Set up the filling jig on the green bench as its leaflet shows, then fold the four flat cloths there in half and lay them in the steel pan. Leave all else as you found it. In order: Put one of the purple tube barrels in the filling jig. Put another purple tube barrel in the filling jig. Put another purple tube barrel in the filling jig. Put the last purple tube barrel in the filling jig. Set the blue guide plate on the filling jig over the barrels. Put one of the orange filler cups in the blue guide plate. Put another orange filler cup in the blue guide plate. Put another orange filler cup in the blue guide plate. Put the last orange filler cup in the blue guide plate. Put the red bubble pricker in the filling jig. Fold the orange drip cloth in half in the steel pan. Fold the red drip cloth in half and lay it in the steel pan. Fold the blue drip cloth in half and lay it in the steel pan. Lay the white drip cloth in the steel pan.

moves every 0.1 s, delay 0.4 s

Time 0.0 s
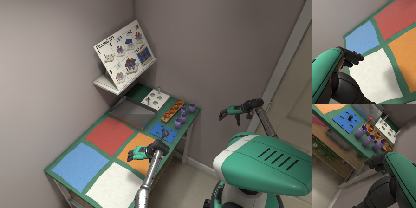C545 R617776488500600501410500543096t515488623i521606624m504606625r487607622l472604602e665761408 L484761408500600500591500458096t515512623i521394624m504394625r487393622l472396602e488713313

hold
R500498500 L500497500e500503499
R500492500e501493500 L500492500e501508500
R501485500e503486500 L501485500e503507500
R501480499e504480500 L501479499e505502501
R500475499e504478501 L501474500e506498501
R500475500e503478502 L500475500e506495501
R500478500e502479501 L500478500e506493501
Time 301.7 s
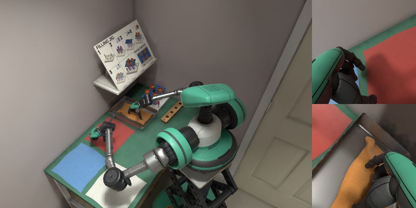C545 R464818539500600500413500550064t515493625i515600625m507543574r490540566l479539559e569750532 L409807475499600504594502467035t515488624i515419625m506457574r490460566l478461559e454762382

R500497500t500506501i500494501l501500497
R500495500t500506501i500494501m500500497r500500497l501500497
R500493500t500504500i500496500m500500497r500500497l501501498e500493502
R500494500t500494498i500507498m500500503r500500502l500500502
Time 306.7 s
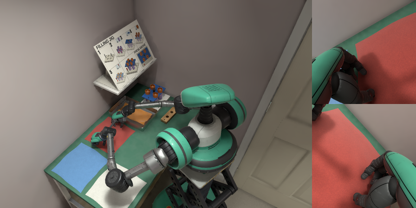C545 R435819514497600496403498523017t515524625i515568626m507543575r490540566l479539560e542753501 L409819475500600504594502467018t515476625i515431626m506457574r490460566l479461560e456766382

Rt500508499i501493499 Lt500498499i500506500
Rt500503499i501494500 Li501506500
Li501507499
Ri500495499 Li501507500
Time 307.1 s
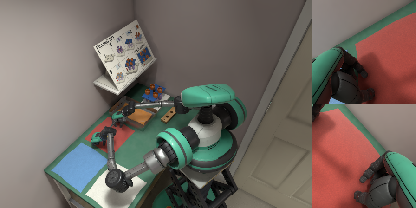C545 R435819514497600496403498523009t515528625i515560626m507543575r490540566l479539560e542753501 L410818475500600504594502467014t515476625i515437626m506457574r490460566l479461560e456766382

Rt500502499i500497499 Li501507499
Rt501507498i501495498m500500499r500500499l500500499 Li501507499
Rt500503500i500499500r500500499 Li501508498
Rt500504501i500498500r500501500
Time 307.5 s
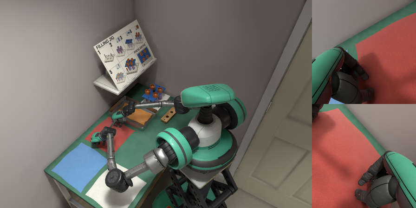C545 R435819514497600496403498523002t515531625i517553626m507543575r490540566l479539560e542753501 L409818475499600504594502467009t515474624i516442626m506457574r490460566l479461560e456766382

Rt500503501r500500501 Lt500495499r500500499
Rt500505500 Lt500490498i501507497m500500497r500500497l500500498
Rt500507500 Lt501488498i502509497l501500497
Rt500507499 Lt500499501i500499501m500500501r500500501l501500500
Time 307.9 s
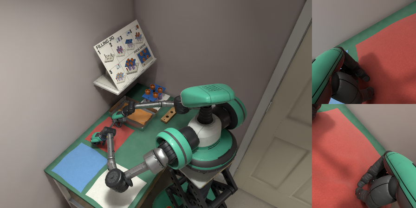C545 R435819514497600496403498523000t515534624i517548624m507543574r490540566l478539559e542753501 L409819475499600504594502467006t515474624i516447626m506457574r490460566l479461560e456766382

Rt500509499 Lt500498501
Rt500510499 Lt500496501l500500502
Lt500495500
Ri500497499 Lt500494500
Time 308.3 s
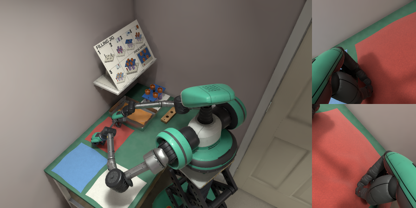C545 R435819514497600496403498523000t515536625i517547624m507543574r490540567l478539559e542753501 L410819475499600504594502467000t515468623i518456623m506457572r490460564l479461558e456766382

Rt501513496i501493497m500500499r500500498 Lt500493499
Rt501517494i502488495m500500497r500500497l501500497 Lt500492499
Rt501517495m500500497r500500497 Lt500497499i499499500
Rm500500497r500500497 Lt501492498i500501500m500500499r500500499l500500499
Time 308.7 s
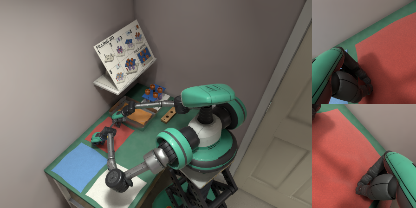C545 R435818514497600496403498523000t515538627i517549625m507543574r490540567l478539559e542753502 L410819475499600504594502467000t515466625i518452624m506457574r490460566l479461560e456766382

Rm500500497r500500497l501501498 Lt501488496i501506498m500500497r500500497l500500498
Rt502515495m500500497r500500497l501501498 Lt501486496i501508497l501500497
Rm500500497r500500497l500500498 Lm500500497r500500497
Rm500500497r500500497l500500498 Lm500500497r500500497l501500497
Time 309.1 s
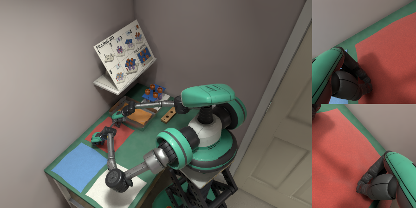C545 R435819514497600496403498523000t514540626i517550625m507543571r490540564l479539557e542753501 L410818475500600504594502467000t515465625i517451625m506457574r490460566l479461560e456766382

Rm500500497l500500498 Lm500500497r500500497
Rm500500497r500501497l500501498 Lm500500497r500500497l500500498
Lm500500497r500500497l500500498
Rm500501498l500501499 Lm500500497l500500498
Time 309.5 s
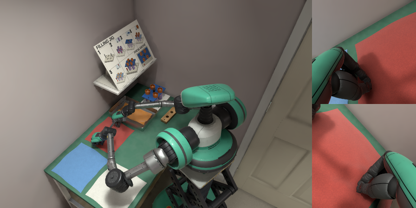C545 R435819514497600496403498523000t514540626i517550625m507543568r490540561l479540554e542753501 L410819475500600504594502467000t514462625i517452625m506457571r490460563l479461557e456766382

Rr499501499l500501499 Lm500500497r500499497l500499498
Rm500501499 Lm500500497
Rr500502499 Lm500499498l500499499
Lm500499498r499499499l500499499
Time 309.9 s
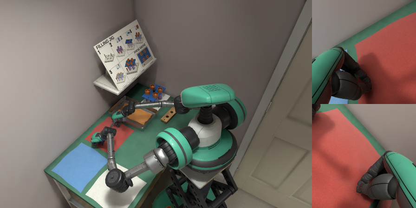C545 R435819514497600496403498523000t514540626i517550625m507543564r490541557l479541552e542753501 L410819475500600504594502467000t514462625i517452625m506457567r491460560l479461554e456766382

Rr500502499 Lm500499499
Lm500499499r499499499l500499499
Lr500498499
hold
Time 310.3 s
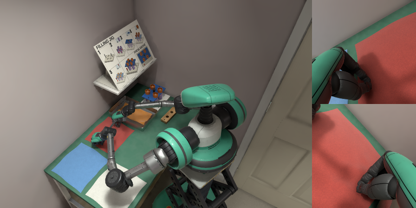C545 R435819514497600496403498523000t514540626i517550625m507545563r490543556l478542551e542753501 L410819475500600504594502467000t514462625i517452625m506456563r490459557l479459552e456766382

hold
hold
hold
hold
hold
hold
hold
hold
hold
hold
hold
hold
hold
L499501500
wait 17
R499497500 L499497500
R499493500 L499494500
R500491500t502515495 L500492500
R500491500 L501491500
hold
R500498500t502506498i501496499m500500501r500499501l500500501 L500497500t502493498i501505498m500500499l500499499
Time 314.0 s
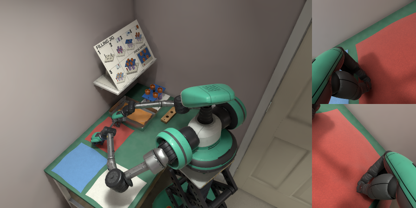C545 R435818514497600496403498523000t514541626i517550625m507545563r490543556l478542551e542753502 L409818475499600504594502467000t514461624i517451625m506455562r490457556l478458551e456766382

Rt501504498i500499500m500499504r500498504l501499503 Lt501496498i500502499m500501502r500501501l500500501
Rm500499506r500498505l501498504 Li501502499m500501503r500501503l501501502
Rt501503498m500499506r500499505l501498505 Lt501497498m500501504r500501502l500501501
Rt501505498i501497499m500500504r500499504 Lt501499500i500499501m500501504r500501502l500500501
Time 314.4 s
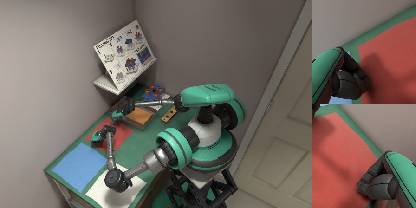C545 R435815514497600496403498523000t514541626i517550625m507545563r490543556l478542551e542752504 L410815475499600504594502467000t514461624i517451625m506455562r490457556l478458551e455765382

Rt501506498r500500502 Lt500510502i500485503m500504513r500501502l501500501
Rt501506498 Lt500528503i500465503m499488541l501500501
Rt501503499i500501500m500500501r500500501 Lt501539501i503451499m499458554r500500502l500500502
Ri500502500m500500502r500500502l500500501 Lt501540497i505466498m500441544r500503504l501502504
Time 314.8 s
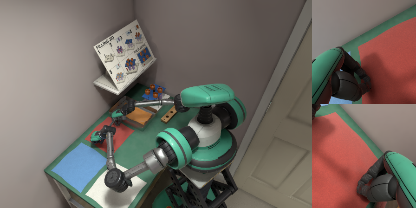C545 R434815515497600496403498523000t514540625i517551626m507543569r490541561l479539556e542752504 L409815475499600504594502467000t514461624i517450625m506456566r490458558l478459552e455765382

Rt501503499m500500502l500500502 Li506479496m501454518l501503504
Rm500500502r500500502 Lt500514497i504491497m501477502r500502503l500502503
Li502494498m501488499r500500502l500500502
Rm500500501 Lr500499501l500500502
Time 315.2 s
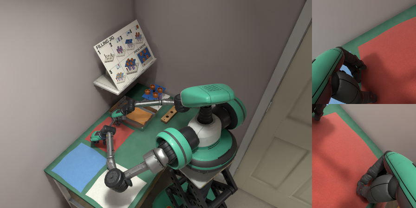C545 R434815515497600496403498523000t514539625i517550625m507544571r490541563l479539557e542752504 L409815475499600504594502467055t515492627i518408628m505435617r490459560l478459554e455765382

Rt500503499i500503501 Li500500501m500495500r500499501
Rt500495501i500509502m499500507 Li500500501r500499501l500500501
Rt500480502i499529504m498504525
Rt500461501i503548500m498528545 Lr500499501
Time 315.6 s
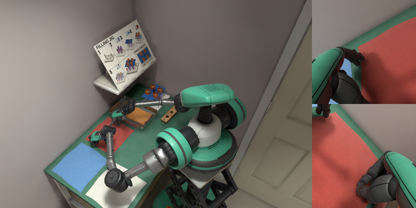C545 R434815515497600496403498523000t514538625i518550625m507543573r490541565l479539559e542752504 L409815475499600504594502467096t515512623i523395624m506397625r490461564l479461558e455765382

Rt501456498i505548497m501552543l500500501 Li500499500
Rt501468496i505526496m502552525
Rt501483496i504514496m501533507
Rt500493498m500517500
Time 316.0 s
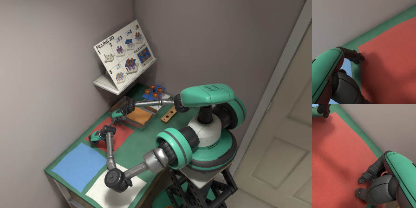C545 R434815514497600496403498523013t514527627i517566629m504544590r490541565l479539559e542752504 L409815475499600504594502467096t515512623i523395624m506394625r490460565l479461559e455765382

Rm500509499
hold
Rt500501500i500503499m500502500
Rt500504501i500501500m500499500 Lt500498501i500501500m500501500
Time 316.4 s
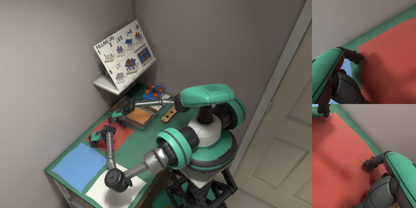C545 R434815514497600496403498523096t515489623i523601626m507599626r490541565l479539560e542752504 L409815475499600504594502467096t515512623i524394624m506394625r490460566l479461559e455765382

Rt500511501i500495500m500493500 L500500500t500489501i500506501m500507500
Rt500516501i500488500m500488500 Lt500484501i500511501m500512500
R500501500t500515501i500488500m500487500 L500501501i500514500m500512500
R500502500t500513500i500489500m500487500 Lt500489500i500512500m500512500
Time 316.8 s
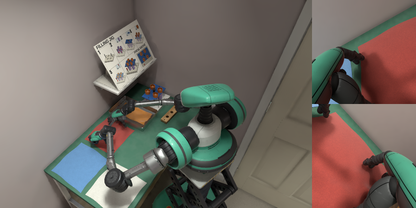C545 R434815514497600496403498523096t515488623i523604625m506606625r490541565l479539560e542752504 L409815475499600504594502467096t515512623i523394624m506394625r490460566l479461559e455765382

R500502500t500506500i500494500m500488500 L500502500i500512500m500512500
R499502501t500504500i500495500m500495500 L500502500t500493500i500506500m500505500
R499502501t500503500i500495500m500495500 L501502501i500505500m500505500
Rt500504500i500498500m500499500 L501501501t500495500i500501500m500501500
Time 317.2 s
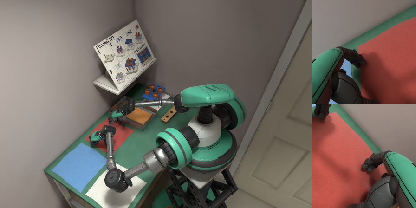C545 R434816515497600496403498523073t515504624i523592625m506593625r490541565l479539560e542752503 L409816475500600504594502467074t515496624i523408625m506406625r490460566l479461559e455765382

R500501500t500513499i500494500m500493499r500500498l500500498 L500501500t500488499i500505500m500506499r500500498l500499498
R499501501500500499500t500503500i500498500m500498500r500499500l501500500 L500501500t500499500i500501500m500501500r499500500l500499500
Rt500498500r500499501 Lt500503500m500501500l500500501
Rm500502501l500500501 Lr500500501
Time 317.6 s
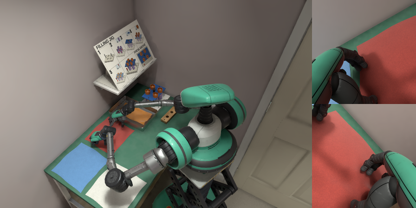C545 R434817515497600496403498523059t515510624i523584625m506584625r490541565l479539560e541752502 L409817475499600504594502467058t515489624i523417625m506415625r490460566l479461559e456765382

R501500500t500496500r500500501
hold
hold
hold
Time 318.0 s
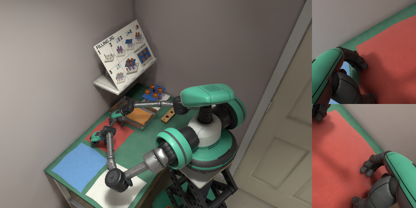C545 R434817515498600496403499523052t515514624i523582625m506581625r490540566l479539560e540752499 L409817475499600504594502467053t515486624i523419625m506418625r490460566l478461559e456766382

R500501500 L500502500
R500503500 L500504500
R500505500 L501505500
R500505500 L501504500
